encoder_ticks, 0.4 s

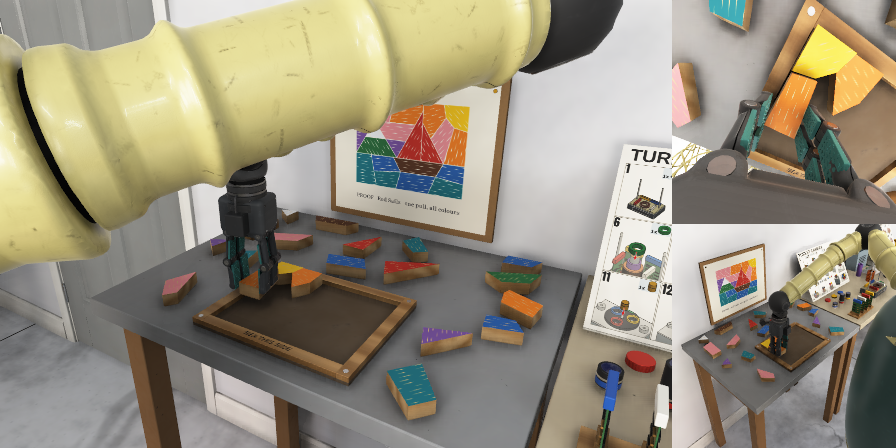R joints 109 39 59 123 -88 -66 -111, 596 -101 50, 0 0 -100, 17 -99 0, 42. Torso joints 653. Base. Camera 0 -597 455, 81 45 -38, 48 -87 -1
3288,2497,2721,3447,1052,1292,786,42,653,0,0,2048

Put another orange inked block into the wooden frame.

3282,2495,2713,3445,1042,1300,790,37,653,0,0,2048
